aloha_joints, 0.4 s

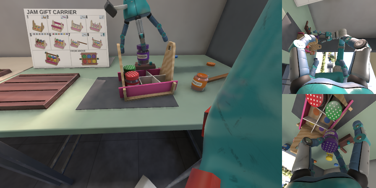R joints 89 80 -86 118 -78 90 -79, 371 -346 118, -17 -16 -97, 70 -72 0, 36, tips 0 -24 123, 77 0 121, 0 25 123, -79 0 121. L joints 30 24 -27 124 77 -44 -160, 389 -19 215, 18 -98 -1, 70 12 70, 91, tips 0 53 123, 52 0 123, 0 -52 123, -53 0 123. Torso joints 396. Base. Head -49 38. Camera 134 -65 184, 52 -60 -61, -75 -66 0
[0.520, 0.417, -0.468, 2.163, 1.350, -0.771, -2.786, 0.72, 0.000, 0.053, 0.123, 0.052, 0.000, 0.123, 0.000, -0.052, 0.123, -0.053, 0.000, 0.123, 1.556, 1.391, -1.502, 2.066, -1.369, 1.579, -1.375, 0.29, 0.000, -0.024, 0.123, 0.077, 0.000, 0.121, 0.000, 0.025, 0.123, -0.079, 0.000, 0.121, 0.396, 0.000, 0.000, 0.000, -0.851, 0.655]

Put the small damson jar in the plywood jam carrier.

[0.518, 0.416, -0.469, 2.161, 1.350, -0.770, -2.789, 0.72, 0.000, 0.053, 0.123, 0.052, 0.000, 0.123, 0.000, -0.052, 0.123, -0.053, 0.000, 0.123, 1.552, 1.512, -1.517, 2.333, -1.471, 1.548, -1.678, 0.17, 0.000, -0.010, 0.116, 0.075, 0.000, 0.122, 0.000, 0.004, 0.113, -0.075, 0.000, 0.122, 0.397, 0.000, 0.000, 0.000, -0.850, 0.655]
